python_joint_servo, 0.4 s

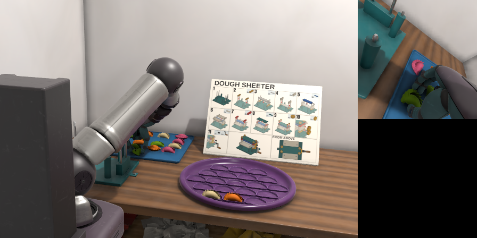R joints 33 56 43 71 3 61 -90, 618 23 21, 0 1 -100, 11 99 1, 30, tips 15 24 124, 24 69 125, 6 68 125, -9 40 64, -21 39 58. Torso joints 571. Base. Camera -701 -413 547, 94 20 -28, 22 -98 3
arm.servo_j([0.576, 0.972, 0.758, 1.238, 0.054, 1.073, -1.577])
arm.gripper.move(0.030)
arm.move_thumb(0.015, 0.024, 0.124)
arm.move_index(0.024, 0.069, 0.125)
arm.move_middle(0.006, 0.068, 0.125)
arm.move_ring(-0.009, 0.040, 0.064)
arm.move_little(-0.021, 0.039, 0.058)
torso.move(0.571)
base.move(0.000, 0.000, 0.000)

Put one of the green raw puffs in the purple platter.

arm.servo_j([0.602, 0.902, 0.768, 1.248, 0.072, 1.109, -1.542])
arm.gripper.move(0.014)
arm.move_thumb(0.016, 0.027, 0.123)
arm.move_index(0.024, 0.067, 0.125)
arm.move_middle(0.006, 0.065, 0.124)
arm.move_ring(-0.010, 0.041, 0.061)
arm.move_little(-0.021, 0.040, 0.056)
